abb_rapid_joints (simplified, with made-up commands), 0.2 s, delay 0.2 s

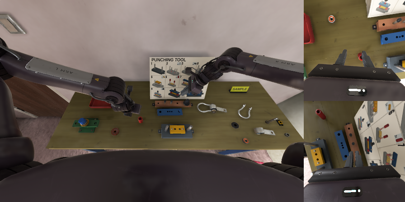R joints 103 57 -114 102 -53 17 -120, 507 -192 154, 9 42 -91, 98 -20 0, 7. L joints 108 33 -126 127 -55 -23 -16, 411 105 109, 33 -8 -94, -23 -97 0, 47. Torso joints 775. Base. Head 0 57. Camera 126 -1 652, 54 0 -84, 0 -100 0
T_ROB_R: MoveAbsJ [102.5,57.2,-114.3,102.2,-53.5,17.1,-120.4], v10, fine, tool0;
T_ROB_R: g_MoveTo 6.5;
T_ROB_L: MoveAbsJ [107.8,33.2,-126.4,127.1,-54.6,-22.7,-16.2], v10, fine, tool0;
T_ROB_L: g_MoveTo 47.1;
Set_torso [774.7];
Set_base [0.0,0.0,0.0];
Set_head [0.0,57.0];

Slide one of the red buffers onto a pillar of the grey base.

T_ROB_R: MoveAbsJ [102.5,57.2,-114.4,102.1,-53.5,17.1,-120.5], v10, fine, tool0;
T_ROB_R: g_MoveTo 8.3;
T_ROB_L: MoveAbsJ [100.2,46.2,-126.4,125.6,-48.3,-29.6,-35.8], v300, fine, tool0;
Set_base [0.0,-0.1,0.0];
Set_head [0.1,56.9];
